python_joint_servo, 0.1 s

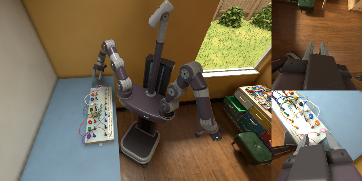R joints 117 42 0 98 -146 -70 33, -1 -558 189, 64 9 -76, 16 -99 1, 60. L joints 62 6 -5 141 113 -35 -66, 110 529 281, -30 55 -78, 87 50 2, 25. Torso joints 666. Base. Camera 712 248 1043, -63 -32 -70, -50 87 5
right.servo_j([2.050, 0.729, -0.003, 1.710, -2.552, -1.228, 0.578])
right.gripper.move(0.060)
left.servo_j([1.076, 0.105, -0.092, 2.454, 1.976, -0.607, -1.147])
left.gripper.move(0.025)
torso.move(0.666)
base.move(0.000, 0.000, 0.000)

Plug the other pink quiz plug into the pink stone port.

right.servo_j([2.053, 0.682, -0.036, 1.692, -2.571, -1.318, 0.632])
